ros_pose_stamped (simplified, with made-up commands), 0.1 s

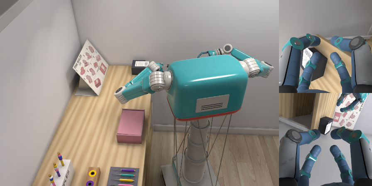R 436 -131 1056, 14 90 -41, 61 25 75, 27, tips 0 -21 123, 20 0 123, 0 20 123, -20 0 123. L 474 166 1002, 71 -38 -59, -65 -68 -34, 28, tips 0 21 123, 20 0 124, 0 -21 123, -21 0 123. Base. Camera -1195 545 2196, 76 -10 -64, -17 -98 -5
right_pose: {position: {x: 0.4361, y: -0.1312, z: 1.0561}, orientation: {x: -0.309, y: -0.781, z: -0.530, w: 0.118}}
right_gripper: {position: 0.0273}
right_thumb: {thumb_x: 0.0000, thumb_y: -0.0205, thumb_z: 0.1234}
right_index: {index_x: 0.0203, index_y: 0.0000, index_z: 0.1231}
right_middle: {middle_x: 0.0000, middle_y: 0.0202, middle_z: 0.1230}
right_ring: {ring_x: -0.0203, ring_y: 0.0000, ring_z: 0.1231}
left_pose: {position: {x: 0.4745, y: 0.1661, z: 1.0019}, orientation: {x: 0.797, y: -0.400, z: 0.452, w: 0.014}}
left_gripper: {position: 0.0279}
left_thumb: {thumb_x: 0.0000, thumb_y: 0.0207, thumb_z: 0.1235}
left_index: {index_x: 0.0203, index_y: 0.0000, index_z: 0.1237}
left_middle: {middle_x: 0.0000, middle_y: -0.0206, middle_z: 0.1230}
left_ring: {ring_x: -0.0207, ring_y: 0.0000, ring_z: 0.1231}
base: {forward: 0.0000, left: 0.0000, turn_left: 0.000}

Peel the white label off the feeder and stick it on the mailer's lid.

right_pose: {position: {x: 0.4381, y: -0.1310, z: 1.0554}, orientation: {x: -0.309, y: -0.781, z: -0.530, w: 0.119}}
right_gripper: {position: 0.0276}
right_thumb: {thumb_x: 0.0000, thumb_y: -0.0208, thumb_z: 0.1236}
right_index: {index_x: 0.0203, index_y: 0.0000, index_z: 0.1234}
right_middle: {middle_x: 0.0000, middle_y: 0.0205, middle_z: 0.1231}
right_ring: {ring_x: -0.0206, ring_y: 0.0000, ring_z: 0.1232}
left_pose: {position: {x: 0.5022, y: 0.1672, z: 0.9985}, orientation: {x: 0.818, y: -0.344, z: 0.460, w: -0.033}}
left_index: {index_x: 0.0204, index_y: 0.0000, index_z: 0.1236}
left_middle: {middle_x: 0.0000, middle_y: -0.0207, middle_z: 0.1229}
left_ring: {ring_x: -0.0208, ring_y: 0.0000, ring_z: 0.1231}
base: {forward: -0.0010, left: 0.0000, turn_left: -0.001}
